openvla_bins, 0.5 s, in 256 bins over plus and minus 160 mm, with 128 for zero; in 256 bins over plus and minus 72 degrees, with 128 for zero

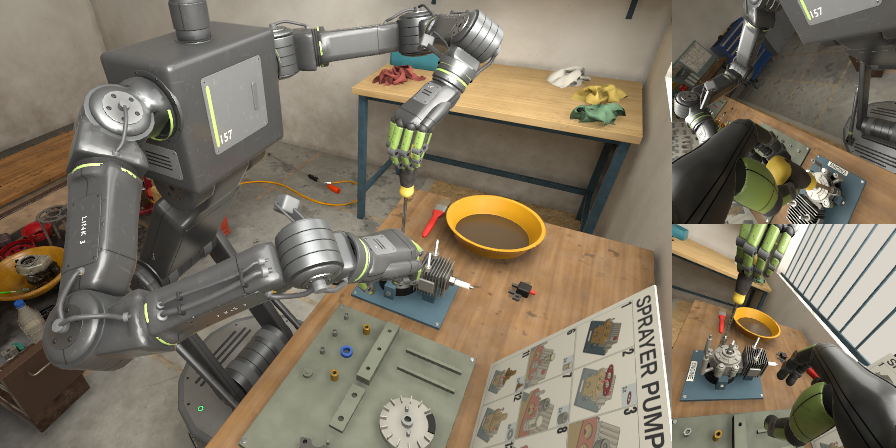R 78 81 663, 15 58 80, 82 -52 22, 46, tips 15 16 124, 23 77 125, 6 77 125, -10 40 66, -21 39 59. L 134 -121 780, 2 80 60, 86 -31 40, 25, tips 14 -28 124, 19 -68 125, 4 -67 125, -12 -61 122, -27 -63 109. Base. Camera 1476, -2 -80 -60

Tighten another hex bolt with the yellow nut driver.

128 128 128 128 128 128 121 128 128 128 128 128 128 128 128 128 128 128 128 128 128 128 127 128 128 128 135 133 25 127 129 128 128 128 128 128 128 128 128 128 128 128 128 128 128 128 128
